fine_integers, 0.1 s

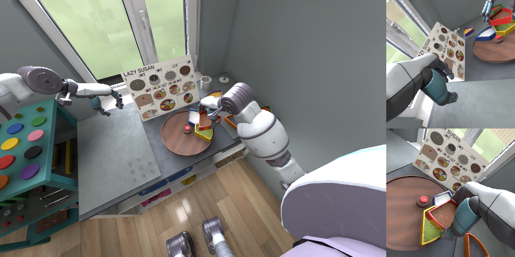R 562 -247 142, 0 0 -100, 99 12 0, 95, tips 21 2 153, 30 117 155, 6 117 154. L 749 184 197, 0 0 -100, -53 85 0, 42, tips 22 -27 153, 34 -89 155, 9 -90 155. Base. Head -22 56. Camera 202 -26 673, 51 -20 -83, -37 -93 0
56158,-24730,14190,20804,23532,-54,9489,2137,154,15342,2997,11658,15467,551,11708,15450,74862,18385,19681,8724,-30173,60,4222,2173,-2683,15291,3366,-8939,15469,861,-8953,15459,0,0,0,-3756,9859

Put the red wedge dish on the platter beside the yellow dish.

52818,-20080,13990,20810,23614,-80,8000,2220,2430,15426,2971,10213,15577,550,10950,15449,74847,18381,19698,8727,-30178,67,4268,2181,-2693,15292,3364,-8944,15467,859,-8947,15463,3,12,2,-3728,9857
